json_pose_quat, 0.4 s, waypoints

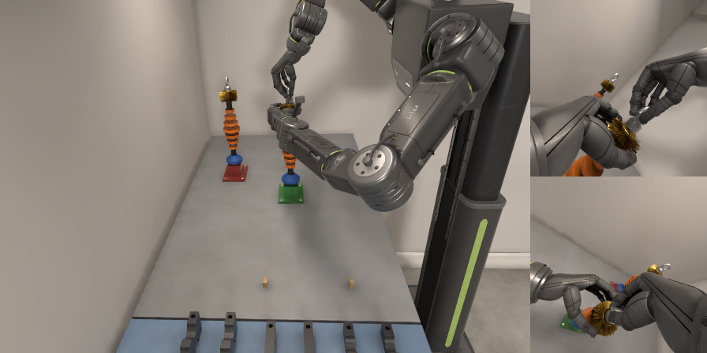R 418 -61 344, -20 5 -98, 94 -26 -21, 2, tips 12 31 105, 18 46 105, 3 46 105, -11 47 102, -23 42 92. L 416 -64 298, -43 -90 -9, -90 43 -1, 49, tips 12 -9 104, 18 -70 106, 4 -70 105, -10 -70 102, -24 -67 92. Base. Camera 412 975 663, 7 -87 -49, -100 -5 -4
{"right": {"position": [0.418, -0.061, 0.344], "rotation": [0.084, -0.791, -0.603, 0.064], "gripper": 0.002, "thumb": [0.012, 0.031, 0.105], "index": [0.018, 0.046, 0.105], "middle": [0.003, 0.046, 0.105], "ring": [-0.011, 0.047, 0.102], "little": [-0.023, 0.042, 0.092]}, "left": {"position": [0.416, -0.064, 0.298], "rotation": [0.570, 0.392, -0.625, 0.362], "gripper": 0.049, "thumb": [0.012, -0.009, 0.104], "index": [0.018, -0.070, 0.106], "middle": [0.004, -0.070, 0.105], "ring": [-0.010, -0.070, 0.102], "little": [-0.024, -0.067, 0.092]}, "base": [0.000, 0.000, 0.000]}

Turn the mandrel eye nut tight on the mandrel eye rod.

{"right": {"position": [0.417, -0.061, 0.352], "rotation": [0.076, -0.741, -0.663, 0.070], "gripper": 0.006, "thumb": [0.012, 0.029, 0.105], "index": [0.018, 0.048, 0.105], "middle": [0.003, 0.049, 0.106], "ring": [-0.011, 0.050, 0.102], "little": [-0.023, 0.045, 0.092]}, "left": {"position": [0.416, -0.065, 0.297], "gripper": 0.034, "thumb": [0.012, -0.030, 0.101], "index": [0.017, -0.058, 0.104], "middle": [0.004, -0.063, 0.103], "ring": [-0.010, -0.065, 0.102], "little": [-0.023, -0.067, 0.092]}}
